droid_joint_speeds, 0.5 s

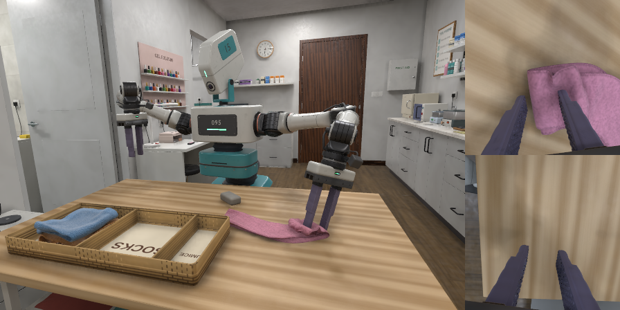R joints 132 53 -111 109 -63 95 -40, 400 -250 943, 0 0 -100, 100 5 0, 39. L joints 115 74 -121 76 -69 73 43, 500 500 801, 20 -21 -96, 69 -67 29, 44. Torso joints 212. Base. Camera 1221 606 1137, -88 -43 -19, -44 90 -3

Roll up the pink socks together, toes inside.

[0.00, 0.00, 0.00, 0.00, 0.00, 0.00, 0.00, 0.69, -0.03, -0.01, 0.00, 0.01, 0.00, -0.04, 0.02, 0.95, 0.000, 0.000, 0.000, 0.000]
